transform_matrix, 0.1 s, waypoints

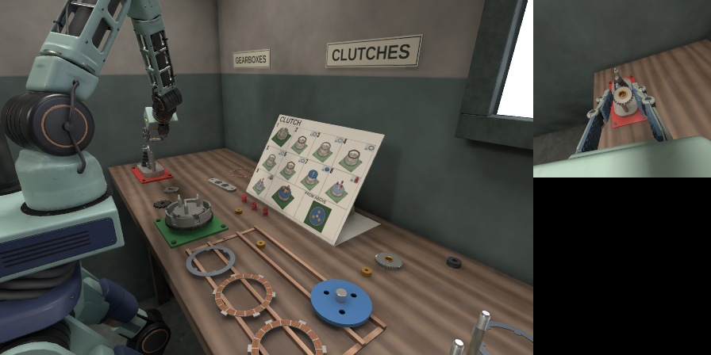R 316 505 175, -1 82 -57, 100 0 -1, 43. Base. Camera 64 -641 417, 52 78 -35, 83 -56 0
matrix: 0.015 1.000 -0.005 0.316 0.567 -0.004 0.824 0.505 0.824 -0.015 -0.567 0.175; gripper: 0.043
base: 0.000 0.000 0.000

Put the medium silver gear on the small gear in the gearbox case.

matrix: -0.002 1.000 -0.009 0.305 0.567 0.009 0.824 0.556 0.824 -0.004 -0.567 0.159; gripper: 0.034
base: 0.000 0.001 0.001
